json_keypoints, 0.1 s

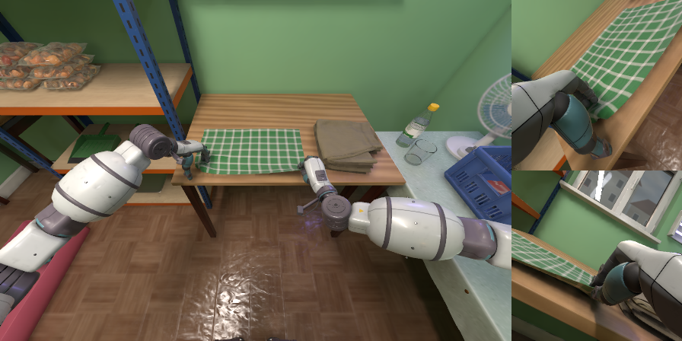R 685 -191 805, 69 10 -71, 71 3 70, 0, tips 20 52 153, 30 63 155, 5 61 154. L 701 244 792, -2 2 -100, -90 43 3, 89, tips 21 -4 153, 30 -112 154, 5 -113 154. Base. Head 0 52. Camera 211 0 1386, 62 0 -78, 0 -100 0
{"right": {"points": [601.8, -203.4, 890.9, 678.0, -191.3, 798.5, 692.3, -190.6, 812.5], "thumb": [19.8, 51.5, 153.4], "index": [30.5, 63.0, 155.1], "middle": [4.7, 60.7, 153.5]}, "left": {"points": [704.1, 242.0, 911.7, 652.5, 267.8, 793.3, 750.3, 220.7, 790.2], "thumb": [21.2, -3.7, 153.3], "index": [29.7, -112.0, 154.5], "middle": [5.2, -113.3, 154.4]}, "base": [0.0, 0.0, 0.000], "head": [0.001, 0.899]}

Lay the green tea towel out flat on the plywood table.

{"right": {"points": [601.9, -203.2, 890.8, 678.2, -191.3, 798.4, 692.4, -190.6, 812.4], "thumb": [26.2, 88.9, 135.4], "index": [27.9, 36.3, 142.7], "middle": [6.7, 50.4, 148.0]}, "left": {"points": [697.2, 242.6, 909.6, 644.9, 268.4, 791.8, 741.7, 221.9, 787.6], "thumb": [21.2, -4.1, 153.3], "index": [29.8, -113.0, 154.6], "middle": [5.2, -110.5, 154.5]}}
